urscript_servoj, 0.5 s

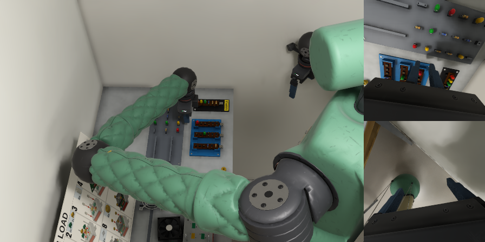R joints -19 28 16 131 35 -113 7, 424 -465 978, 1 1 -100, 1 -100 -1, 110. L joints 69 15 -102 90 69 -73 -61, 687 -117 909, 0 0 -100, 63 -78 0, 24. Torso joints 922. Base. Camera -105 630 2359, 44 -40 -80, -73 -68 -6
servoj([-0.3360, 0.4909, 0.2862, 2.2937, 0.6100, -1.9752, 0.1288]) # right
rq_move(0) # right
servoj([1.2113, 0.2615, -1.7827, 1.5713, 1.2029, -1.2784, -1.0618]) # left
rq_move(200) # left
set_torso([0.922])
set_base([0.000, 0.000, 0.0000])

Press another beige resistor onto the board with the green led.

servoj([-0.3379, 0.4902, 0.2855, 2.2938, 0.6084, -1.9728, 0.1284]) # right
servoj([1.2038, 0.2260, -1.7687, 1.4387, 1.2273, -1.2533, -1.1594]) # left
set_torso([0.924])
set_base([0.000, 0.000, 0.0002])
